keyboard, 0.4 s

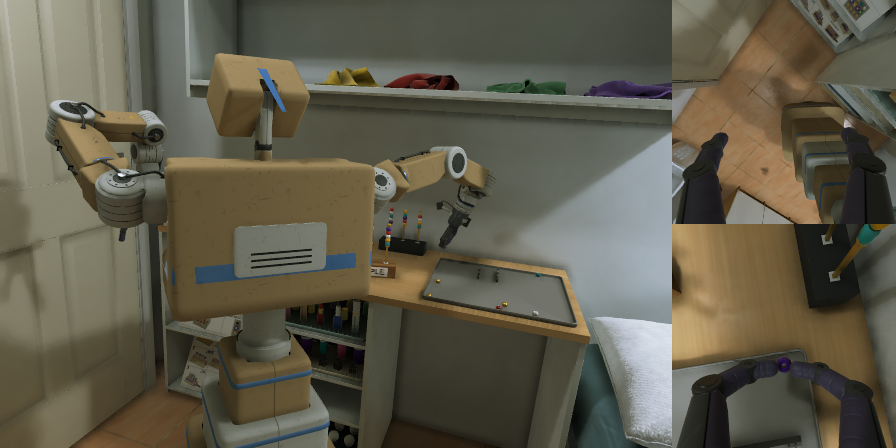R 398 455 1527, -29 94 18, 52 0 85, 11, tips 0 -14 130, 0 14 130. L -506 385 1254, 0 100 0, 91 0 41, 126, tips 0 75 146, 0 -74 147. Base. Camera 521, 1 25 97, 100 -5 0

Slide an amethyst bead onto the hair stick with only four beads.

R> a1 x11 L> a1 B 38 39 0.0
